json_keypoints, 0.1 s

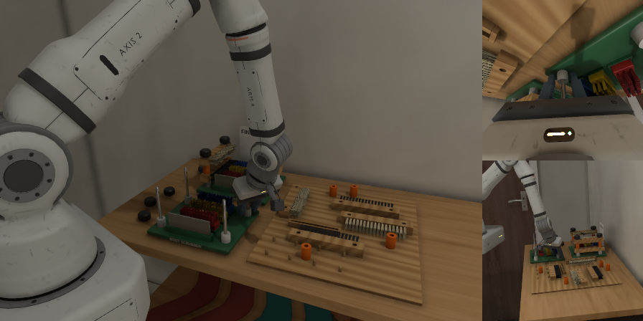R 537 47 34, 16 47 -87, -95 30 -1, 31. Camera -41 -498 491, 66 65 -38, 69 -72 -2
{"arm": {"points": [518.2, -9.2, 138.5, 561.2, 39.8, 34.6, 512.9, 55.1, 34.2]}}

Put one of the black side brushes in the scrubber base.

{"arm": {"points": [517.4, -8.7, 149.3, 560.4, 40.2, 45.4, 512.2, 55.5, 44.9]}}
